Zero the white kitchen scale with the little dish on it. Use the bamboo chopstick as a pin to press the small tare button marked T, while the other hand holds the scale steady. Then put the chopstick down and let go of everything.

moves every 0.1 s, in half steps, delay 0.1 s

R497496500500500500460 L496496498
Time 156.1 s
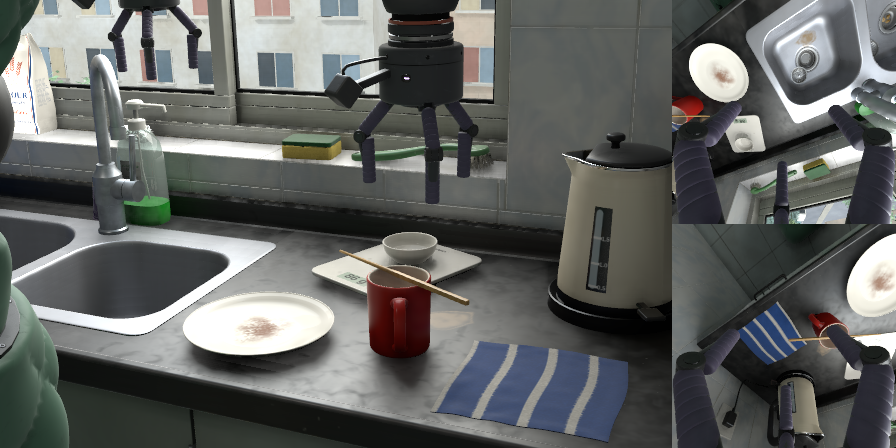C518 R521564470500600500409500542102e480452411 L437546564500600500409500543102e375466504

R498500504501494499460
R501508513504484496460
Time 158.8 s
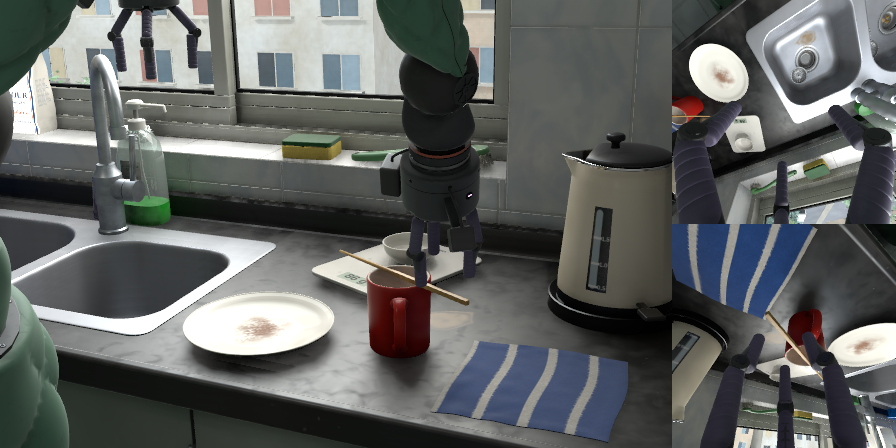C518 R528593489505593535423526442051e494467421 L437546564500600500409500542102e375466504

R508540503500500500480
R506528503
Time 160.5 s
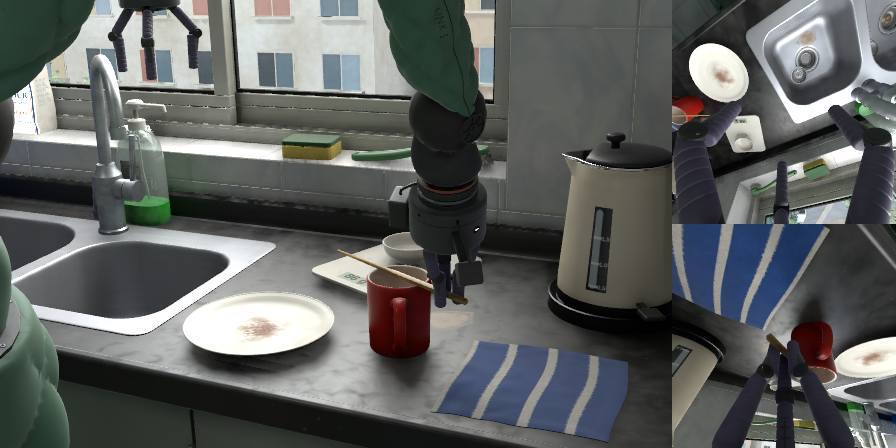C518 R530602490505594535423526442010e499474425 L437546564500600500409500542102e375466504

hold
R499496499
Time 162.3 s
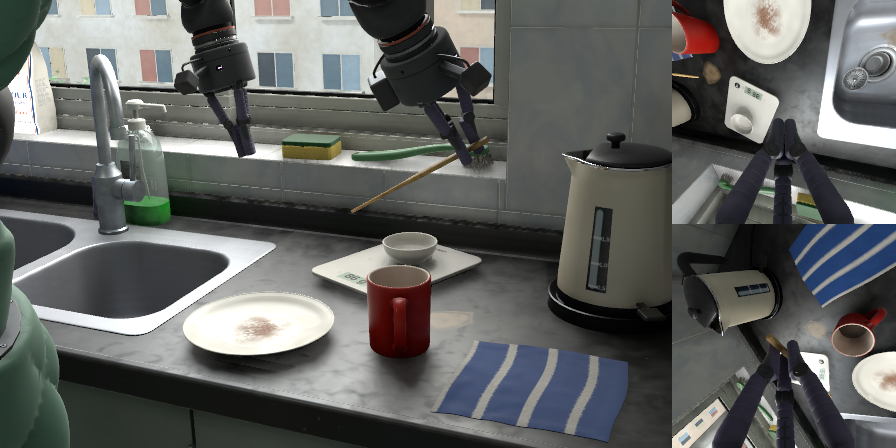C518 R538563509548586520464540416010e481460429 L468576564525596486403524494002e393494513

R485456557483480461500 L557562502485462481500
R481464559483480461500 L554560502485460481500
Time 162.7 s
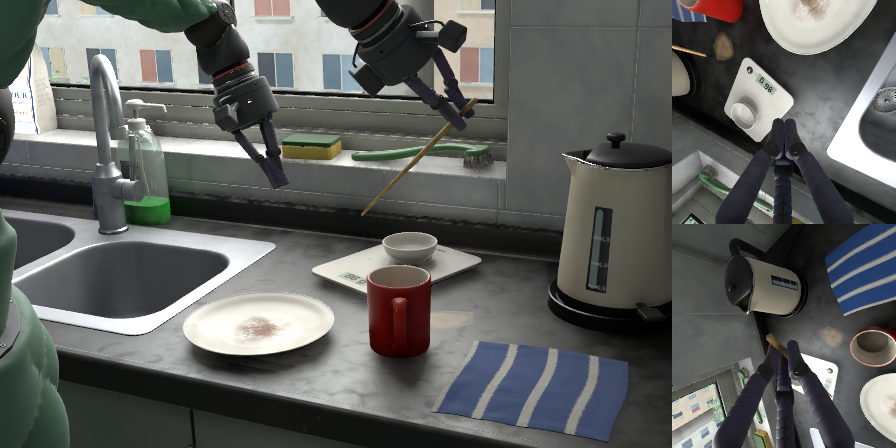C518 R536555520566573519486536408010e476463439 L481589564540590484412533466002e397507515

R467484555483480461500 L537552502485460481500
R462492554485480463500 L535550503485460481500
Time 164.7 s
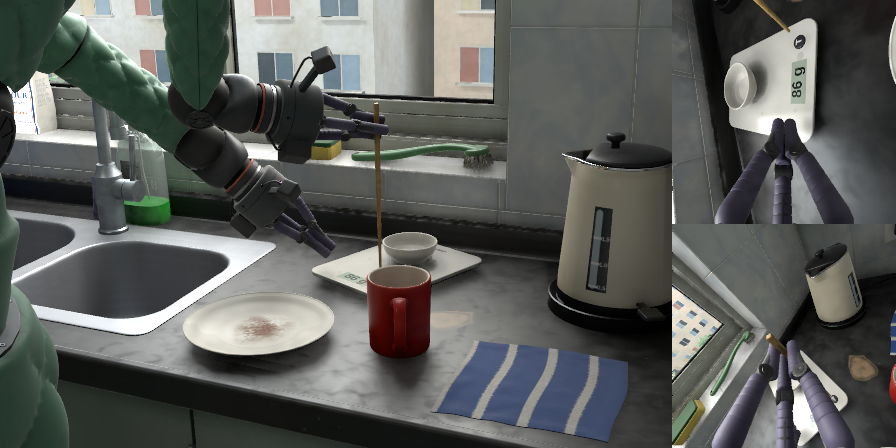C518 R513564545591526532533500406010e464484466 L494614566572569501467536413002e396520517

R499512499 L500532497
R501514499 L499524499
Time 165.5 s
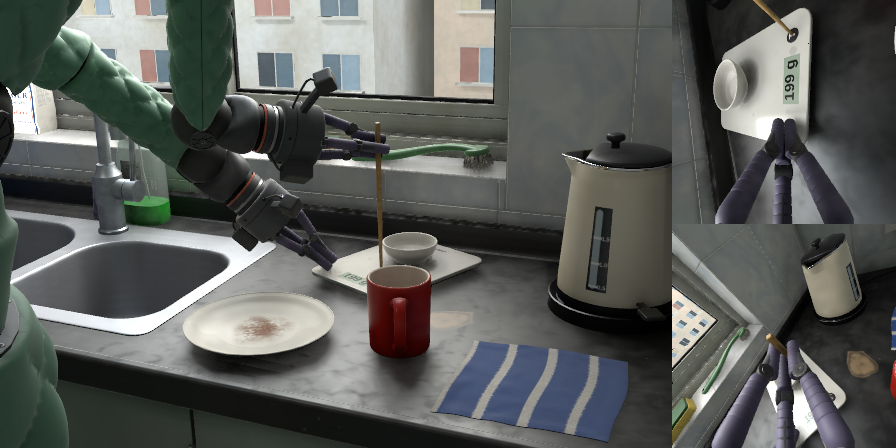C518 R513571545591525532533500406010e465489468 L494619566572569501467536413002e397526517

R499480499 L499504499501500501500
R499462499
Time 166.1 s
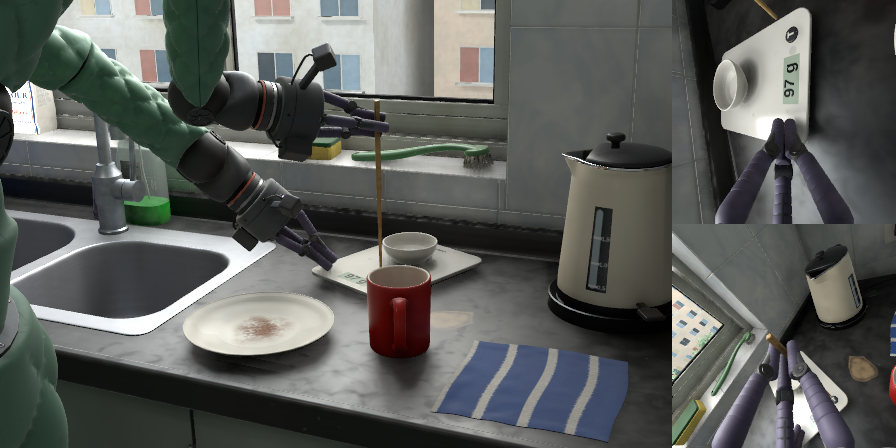C518 R513561545591526532534500406010e464482464 L494619566572569501466536413002e397526517

R500470500
hold
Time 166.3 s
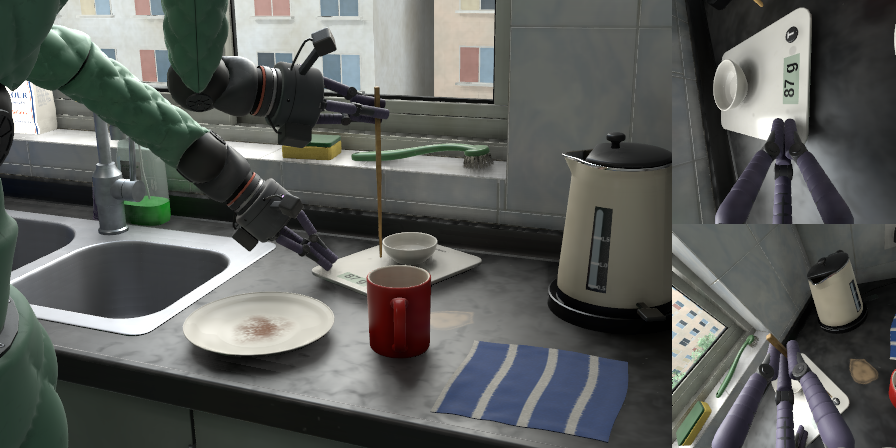C518 R513558545591526532533500406010e464481464 L494619566572569501466536413002e397526517

hold
hold
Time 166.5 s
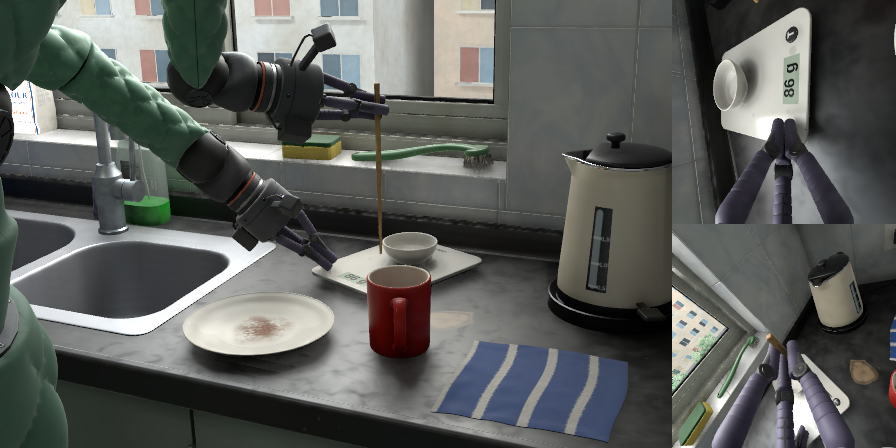C518 R513558545591526532533500406010e464480463 L494619566572569501466536413002e397526517

hold
hold
R499498499
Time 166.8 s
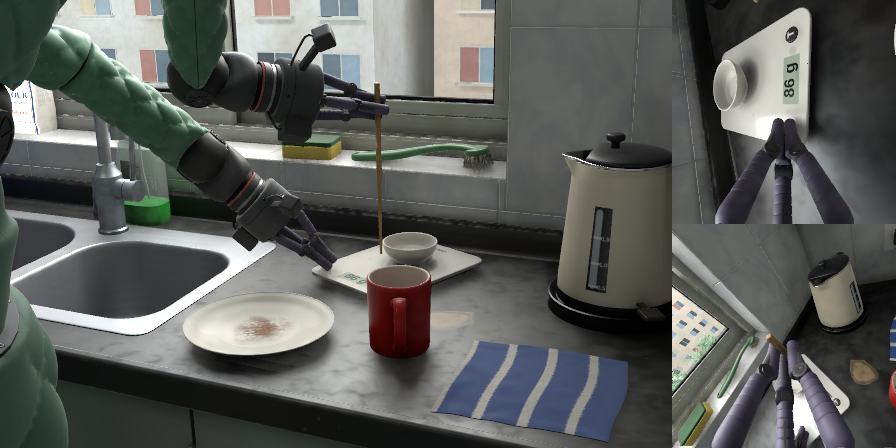C518 R513558545591526532533500406010e464480463 L494619566572569501466536413002e397526517

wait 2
R514488492505504509500 L493480498
R529478484508508517500 L487454498500498500540
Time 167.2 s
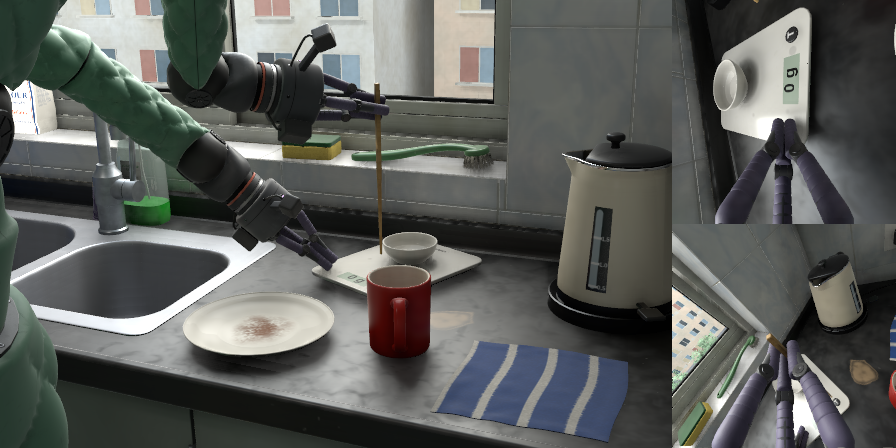C518 R513558545591526532533500406010e464480463 L494619566572569501466536413002e397526517

R545468472512514527500 L473424497500498500540
R550466462514516533500 L459406494500500500540
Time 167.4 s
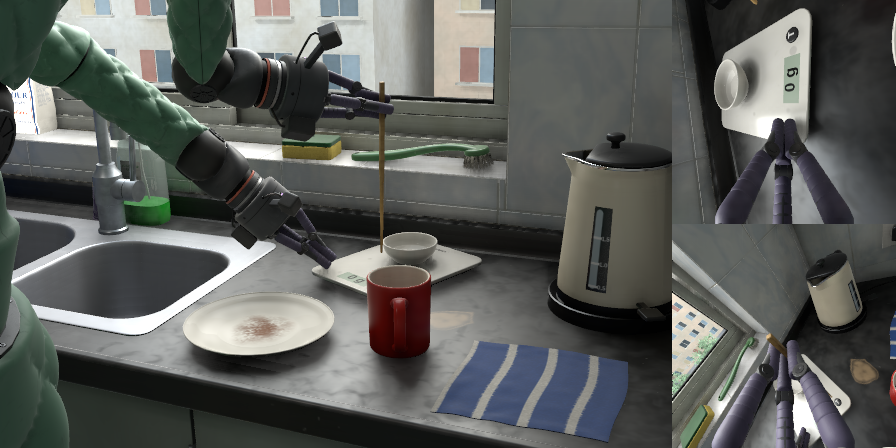C518 R517556544590530530530505405010e466476460 L493615566572569501467536413002e395519518

R551470458517518536500 L445402494500500500540
R550478457515520537500 L436406496500500500540
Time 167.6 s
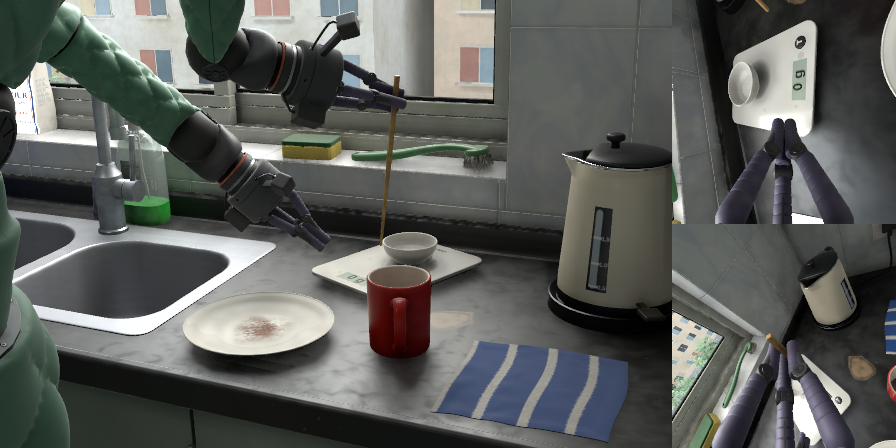C518 R520554541589536528526510404010e467474457 L491609566572569502467536413006e393514518

R547486454515520537500 L435414497500500500540
R546490452515520537500 L435426497500502500540
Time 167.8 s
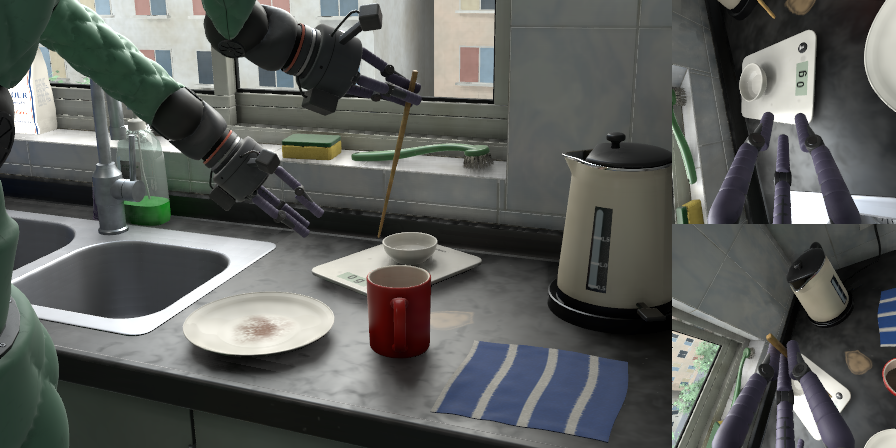C518 R526552536585547524517519403010e470469451 L484599565572569502467537413042e386501518

R540498449515520537500 L445440496499502501540
R536502445515520537500 L455454495499502501540
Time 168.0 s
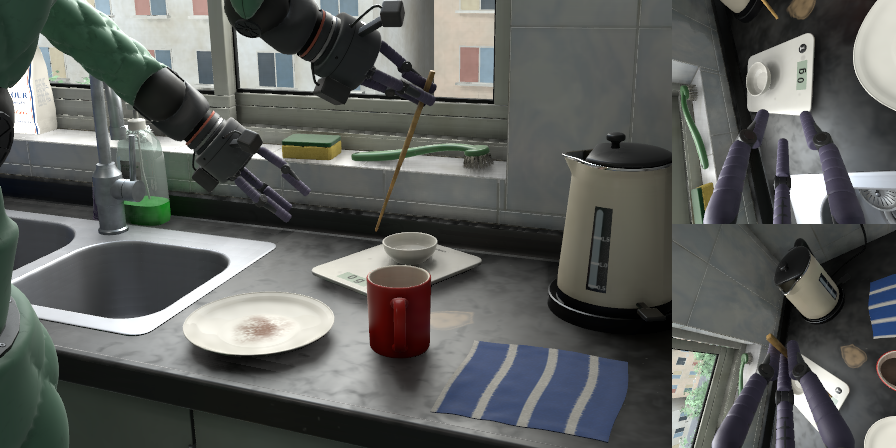C518 R529552533582553522511524404010e471468449 L480594565572569502467537413047e384498517

R531510445515520537500 L473472497499500501540
R528514445517518536500 L486486497500500500500
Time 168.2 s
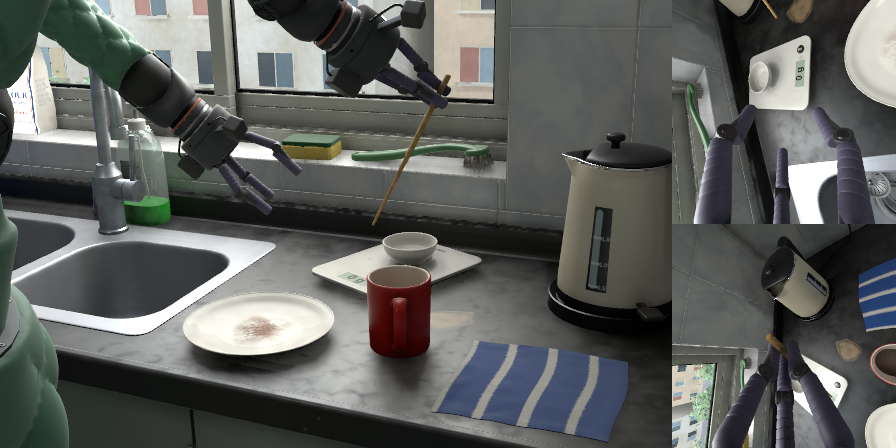C518 R533552527575563520499531405010e474464442 L475589565572569502467536413091e379492517

R524522443517518536500 L494494497
R519526441515520537500
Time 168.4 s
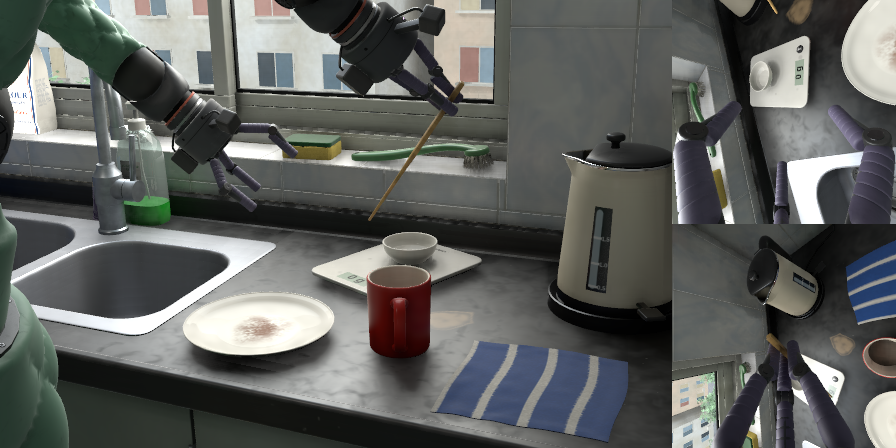C518 R536554523569570519490535407010e476463438 L474589565572569502467536413102e379492517

R515530443515520537500
R509536442515520537500
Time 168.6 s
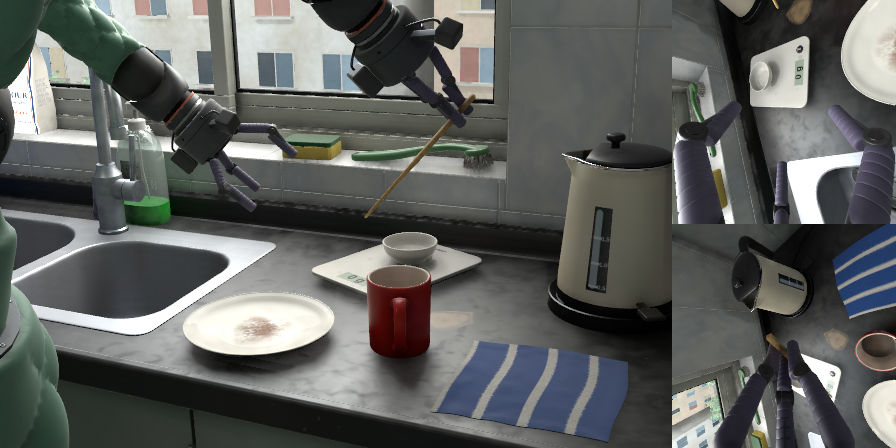C518 R537556519564575519483538409010e477462436 L474588565572569502467536413102e379492517

R505542444517520536500
R501546445517520536500
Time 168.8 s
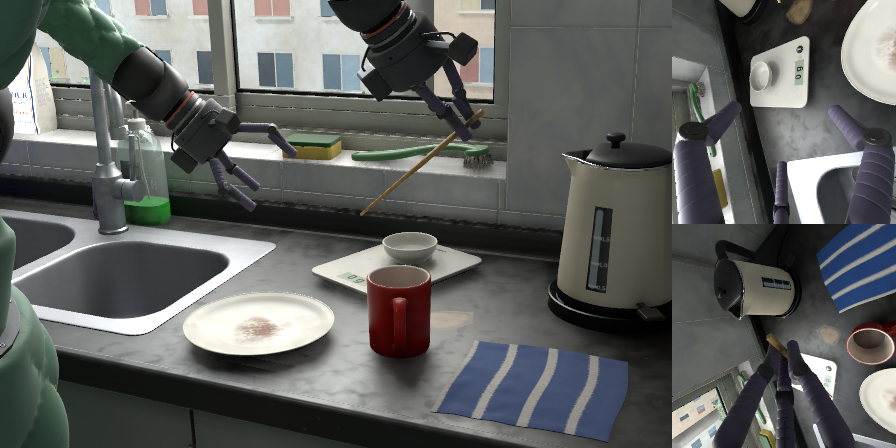C518 R538559514556581519473539412010e479462433 L474588565572569502467536413102e379492517

R497552446515520537500
R492556447515518537500
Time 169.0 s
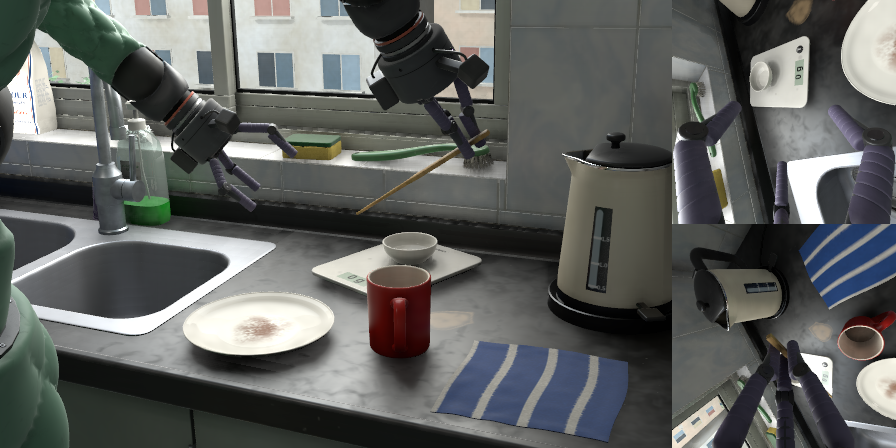C518 R539565508546586521461541417010e482462429 L474588565572569502467536413102e379492517

R488562449515518537500
R484564450517518536500
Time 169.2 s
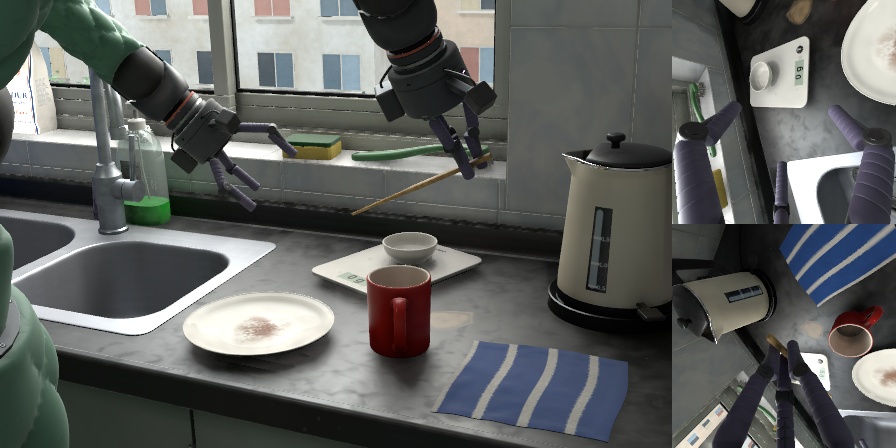C518 R538570503537590523452539422010e485462426 L474588565572569502467536413102e379492517

R481570453515520537500
R476574457515520537500
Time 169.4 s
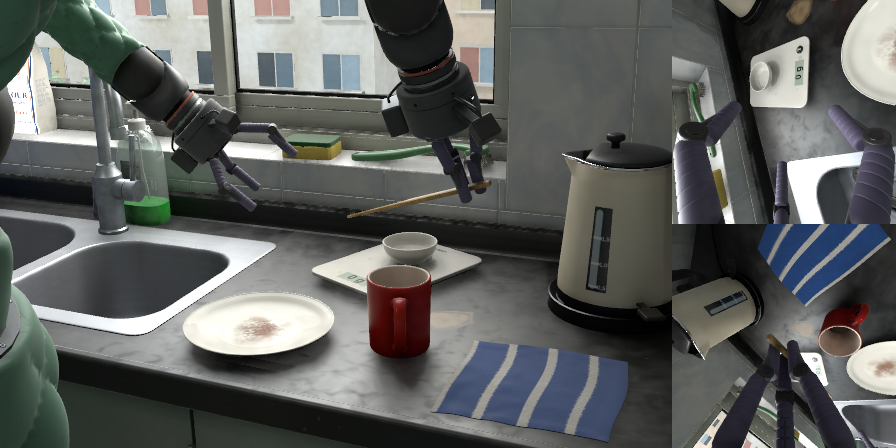C518 R537575500530592525445538425010e486463425 L474588565572569502467536413102e379492517

R472582461515520537500
R472584463517518536500
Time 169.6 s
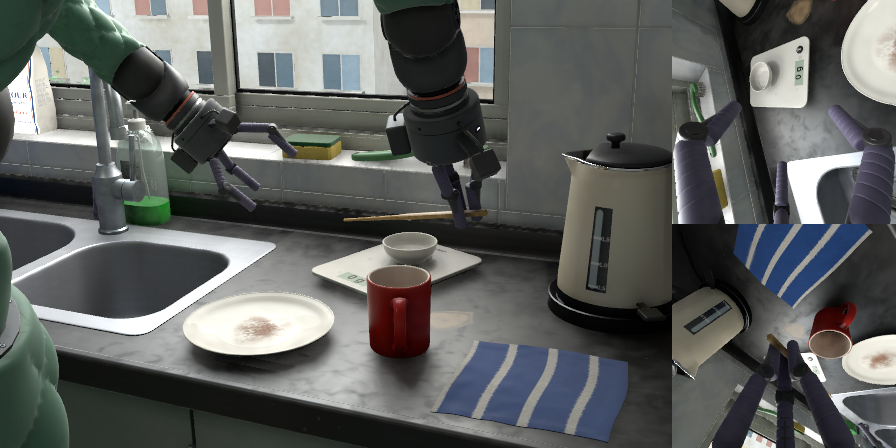C518 R536582496521594527436534431010e489465424 L474588565572569502467536413102e379492517

R474582469516516529500
R480574478510512520500
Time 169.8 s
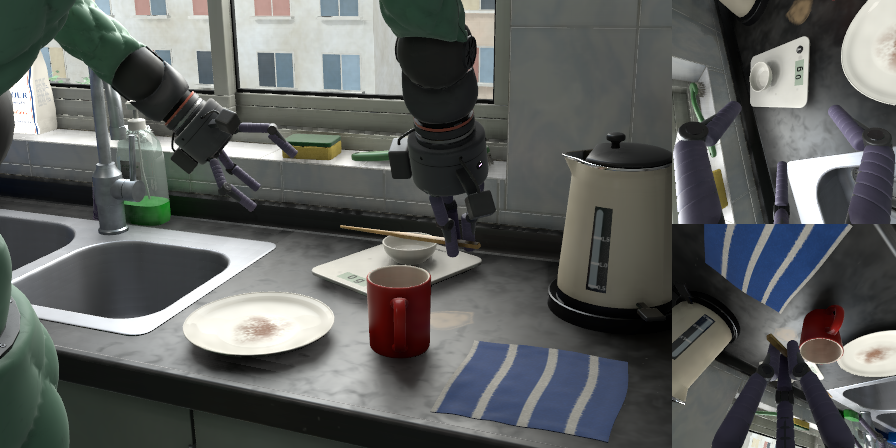C518 R533590493512594531429530436010e493468424 L474588565572569502467536413102e379492517

R485556487505506512500
R490536493
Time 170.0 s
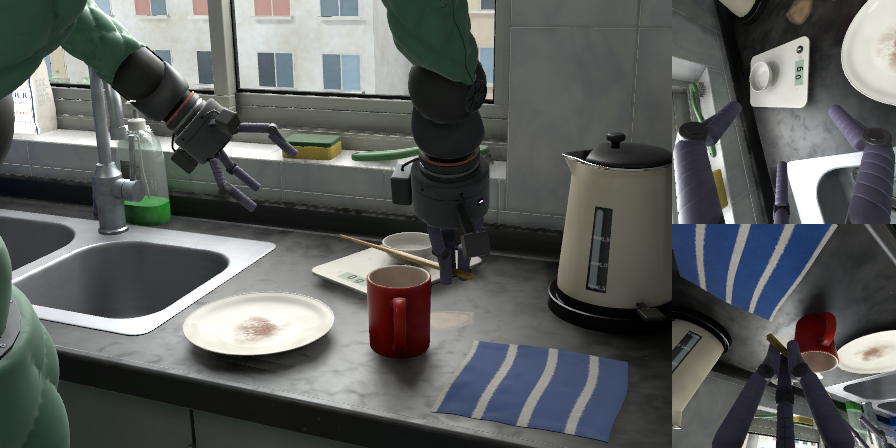C518 R532597491506594535424527441010e497471424 L474588565572569502467536413102e379492517

R494518497
hold
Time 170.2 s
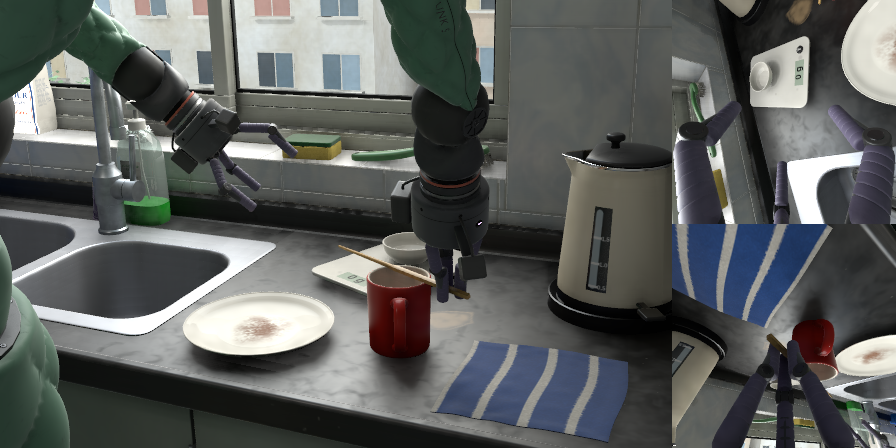C518 R531602490504593535423526441010e499474425 L474588565572569502467536413102e379492517

hold
hold
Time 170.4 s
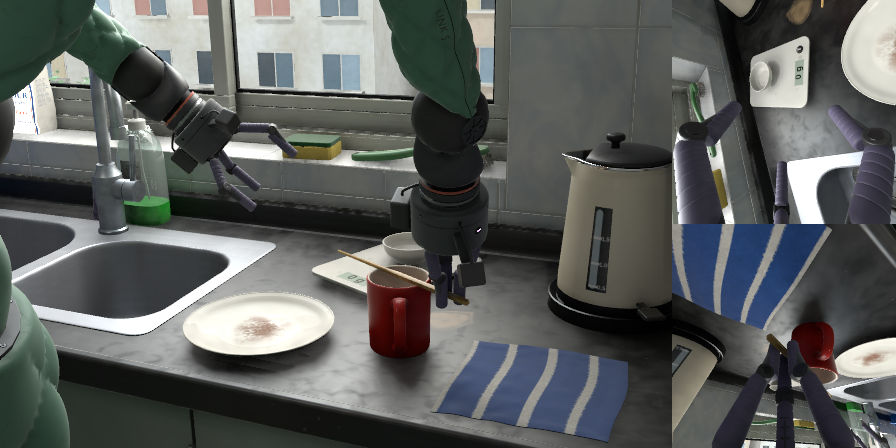C518 R531602490504593535423526441010e499475425 L474588565572569502467536413102e379492517

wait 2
R496496498 L496494498
hold
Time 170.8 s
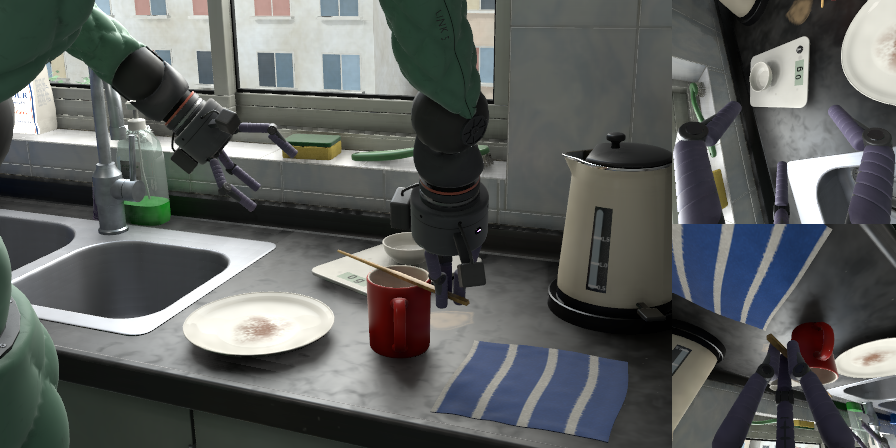C518 R531602490504593535423526441010e499475425 L474588565572569502467536413102e379492517

hold
R497496500 L496496498
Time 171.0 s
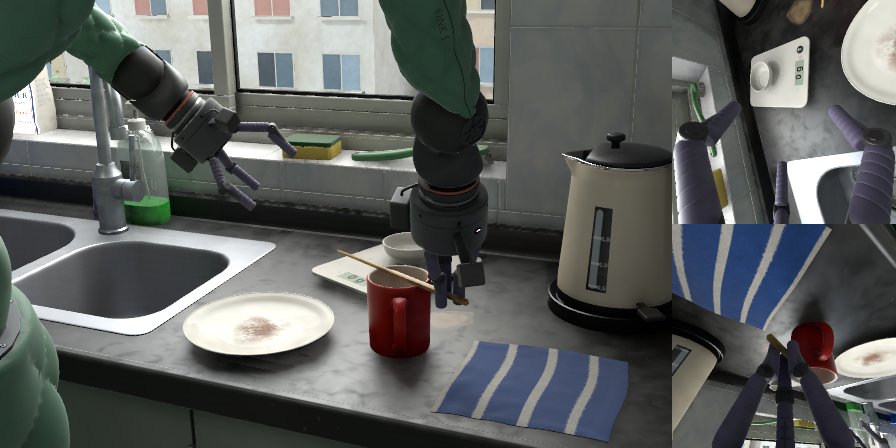C518 R530602490504593535423526441010e499475425 L474588565572569502467536413102e379492517

hold
hold
R497496500500500500525
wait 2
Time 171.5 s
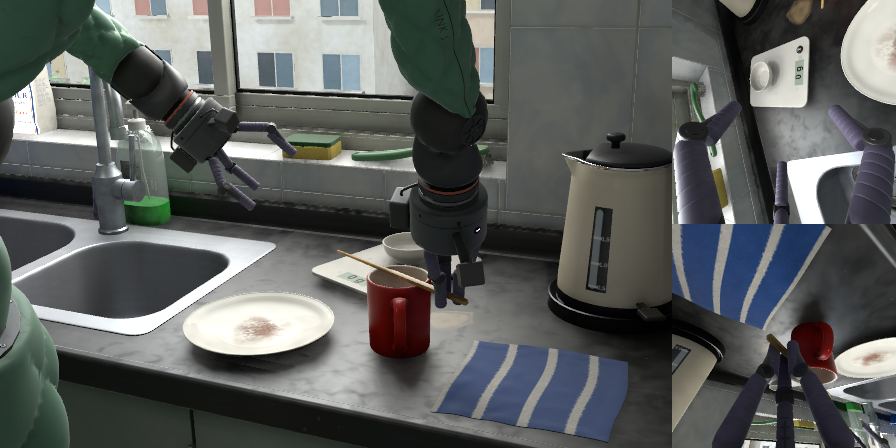C518 R530602490504593535423526441010e499475425 L474588565572569502467536413102e379492517

hold
hold
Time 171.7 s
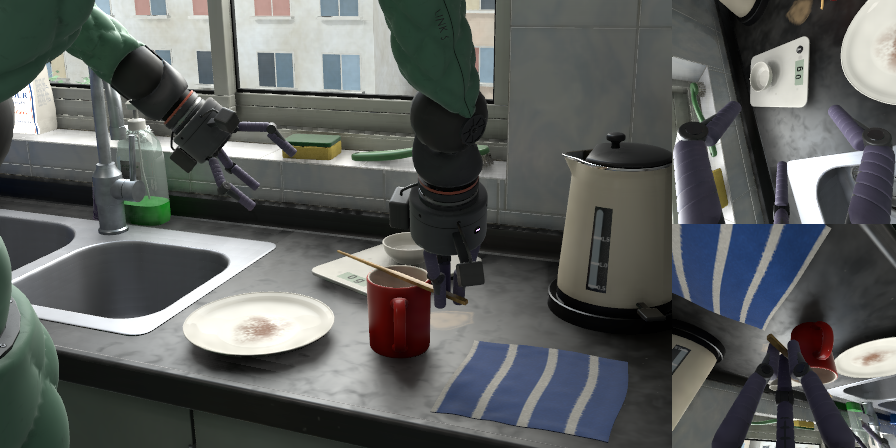C518 R530602490504594535423526441017e499475425 L474588565572569502467536413102e379492517

hold
hold
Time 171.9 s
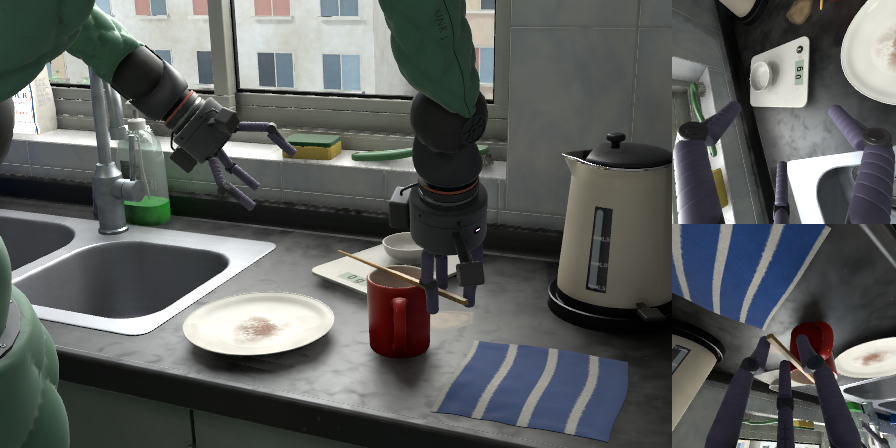C518 R530602490504594535423526441035e499475425 L474588565572569502467536413102e379492517

hold
R496486496500500500511
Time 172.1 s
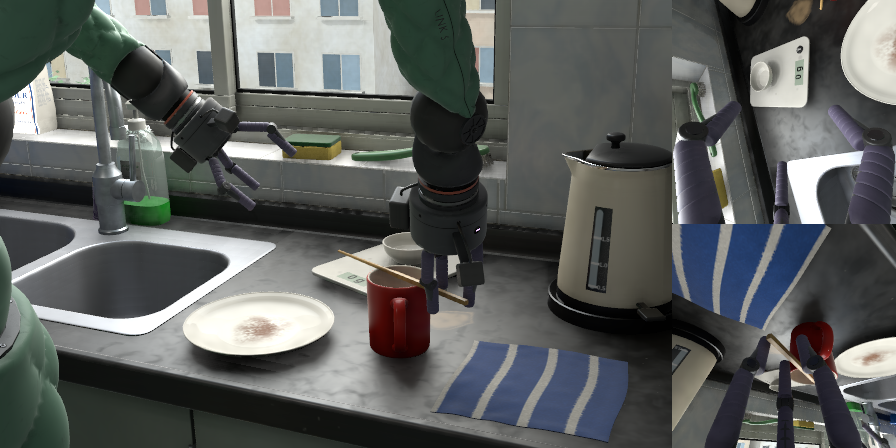C518 R530602490504593535423526441035e499475425 L474588565572569502467536413102e379492517

R490466493
R486442491500500500540
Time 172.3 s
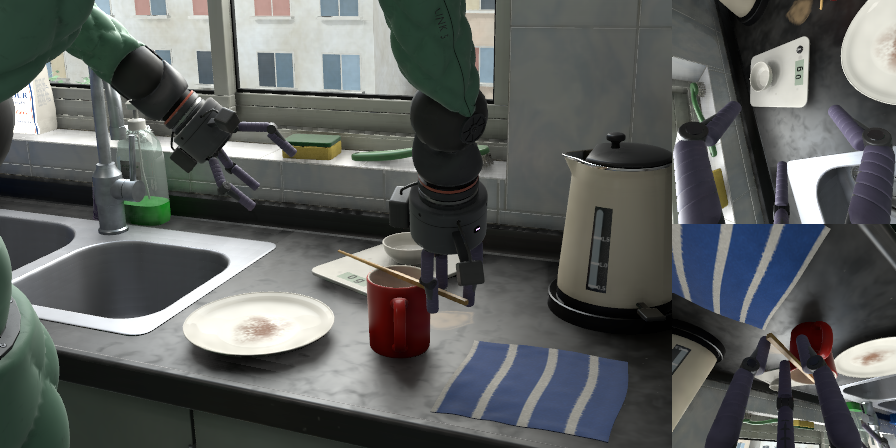C518 R530602490504594535423525441036e499474425 L474588565572570502467536413102e379492517

R482422487500500500540
R481414485500500500540
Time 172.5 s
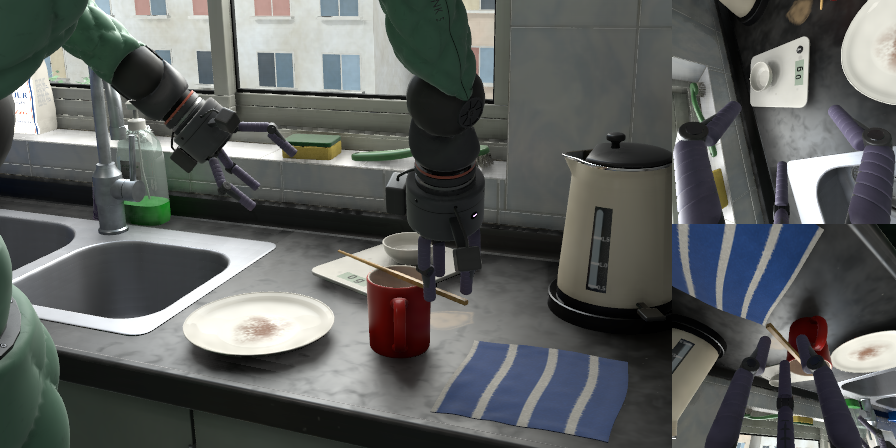C518 R529596489504593535423526441039e497471423 L474588565572569502467536413102e379492517

R481414485500500500540
R482424487500500500539
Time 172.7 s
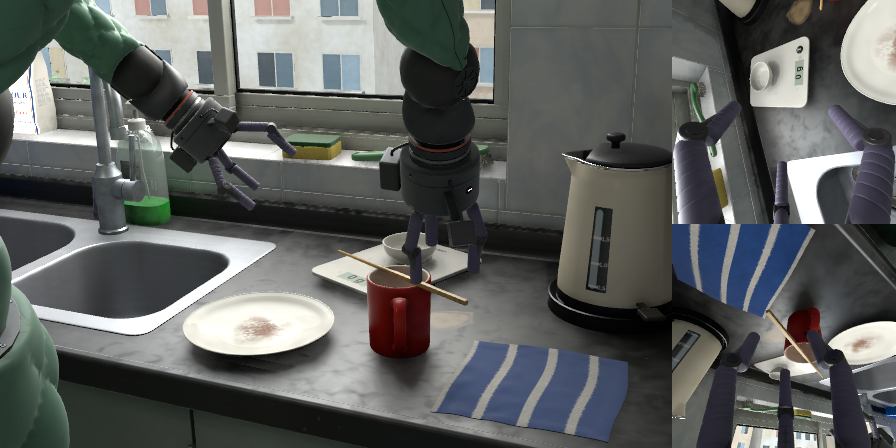C518 R527587488504593535423526442082e492464418 L474588565572569502467536413102e379492517

R485436489
R488454492
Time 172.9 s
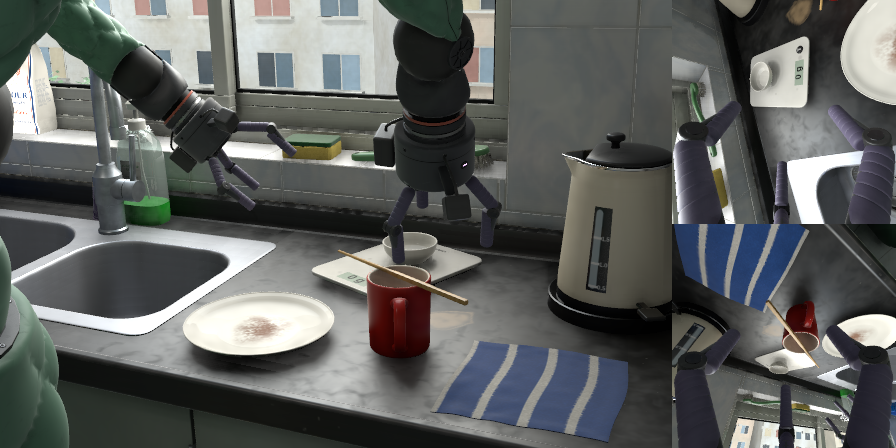C518 R526581487505593535423526442102e488460416 L474588565572569502467536413102e379492517

hold
hold
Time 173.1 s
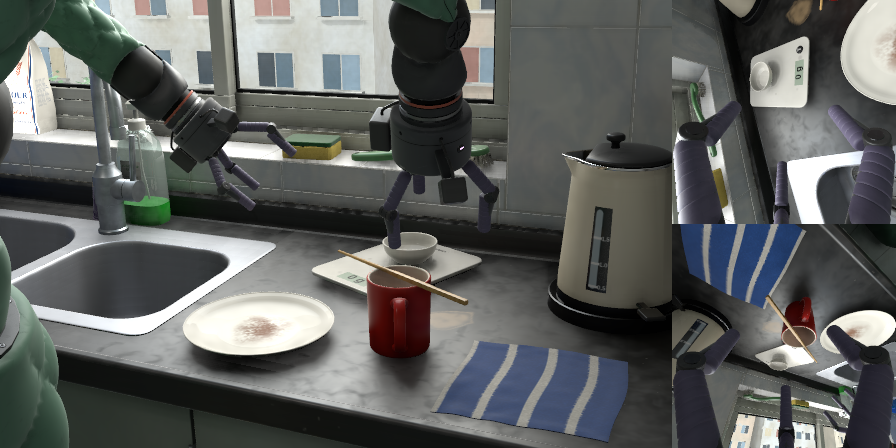C518 R525579486505593535423526442102e487459415 L474588565572569502467536413102e379492517

hold
hold
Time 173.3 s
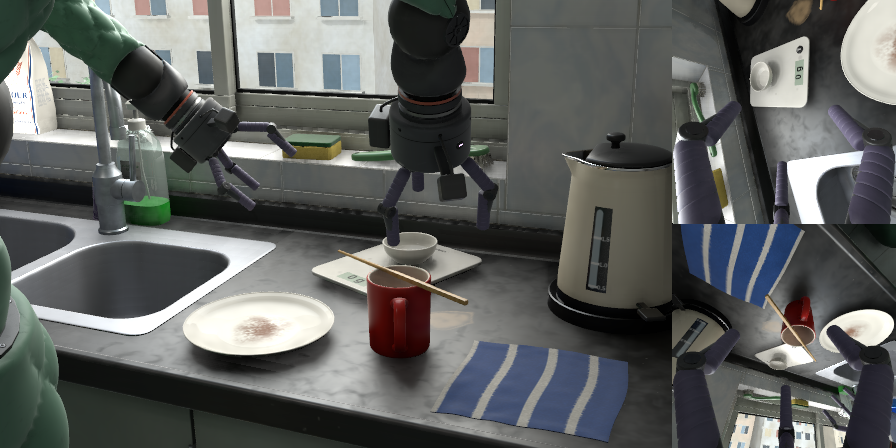C518 R525578486504593535423526442102e487458414 L474588565572569502467536413102e379492517

hold
hold
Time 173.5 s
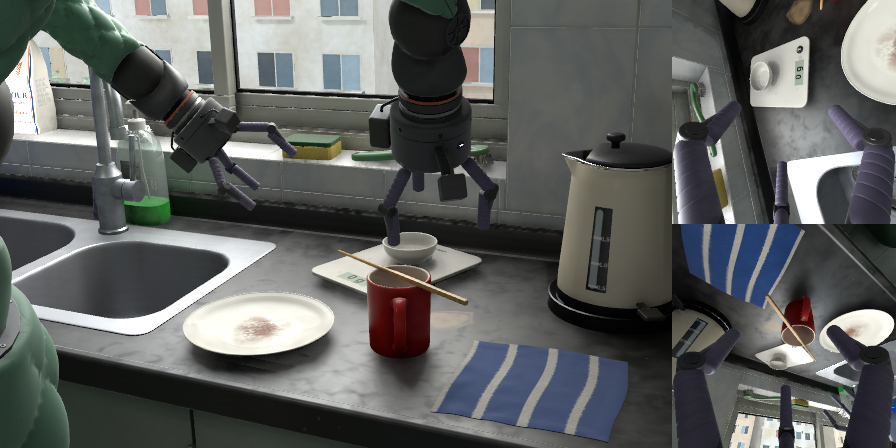C518 R525578486504593535423526442102e487458414 L474588565572569502467536413102e379492517

hold
hold
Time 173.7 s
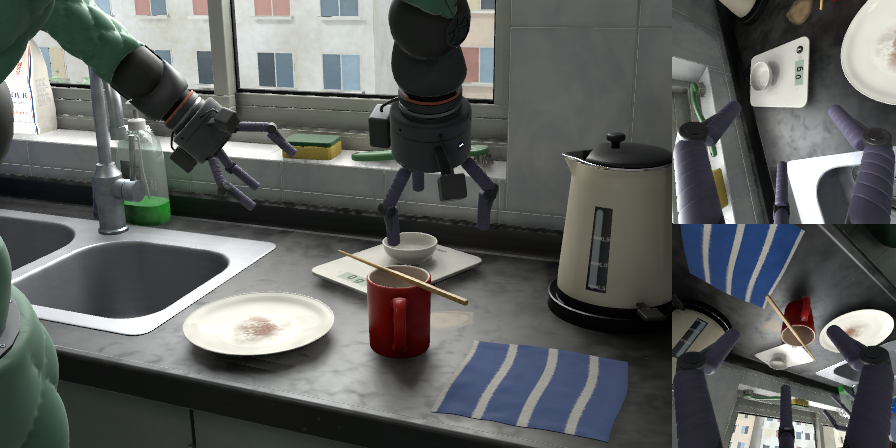C518 R525578486504593535423526442102e487458414 L474588565572569502467536413102e379492517

hold
hold
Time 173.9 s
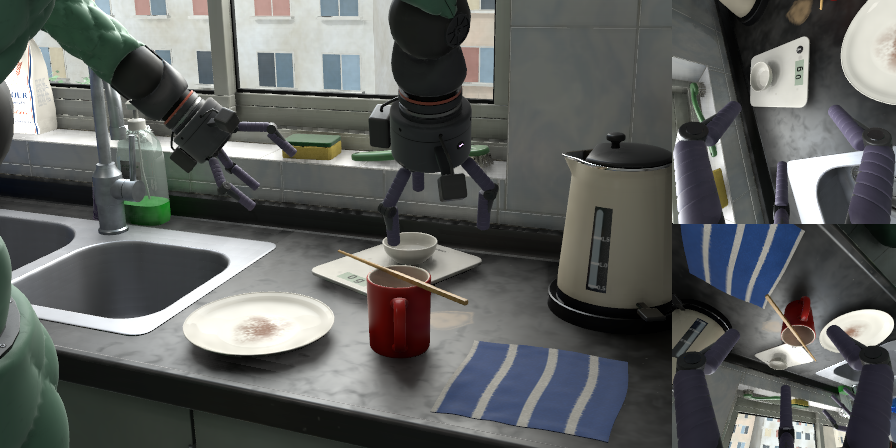C518 R525578486504593535423526442102e487458414 L474588565572569502467536413102e379492517

done
